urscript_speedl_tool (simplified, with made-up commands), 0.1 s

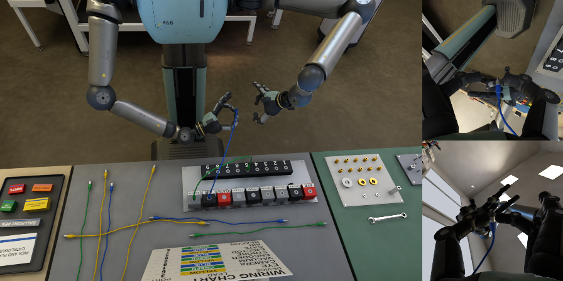R 146 803 693, 89 -31 34, -44 -35 82, 6, tips 0 -13 130, 23 78 145, 0 11 130, -23 78 145. L 218 783 693, -45 79 41, -11 41 -91, 31, tips 0 25 129, 23 -103 129, 0 -24 131, -23 -103 129. Base. Camera 1049, 4 83 56, 100 -5 0

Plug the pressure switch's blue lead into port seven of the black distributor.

right: speedl(in_tool([0.029, -0.011, -0.010, -0.05, 0.02, -0.16]), a=5)
right: rq_move(255)
right: set_thumb([0.000, 0.000, 0.000])
right: set_index([0.000, 0.000, 0.000])
right: set_middle([0.000, 0.000, 0.000])
right: set_ring([0.000, 0.000, 0.000])
left: speedl(in_tool([-0.099, 0.081, 0.047, 0.23, 0.19, 0.39]), a=5)
left: rq_move(191)
left: set_thumb([0.000, 0.000, 0.000])
left: set_index([0.000, 0.000, 0.000])
left: set_middle([0.000, 0.000, 0.000])
left: set_ring([0.000, 0.000, 0.000])
set_base([0.000, 0.000, 0.00])
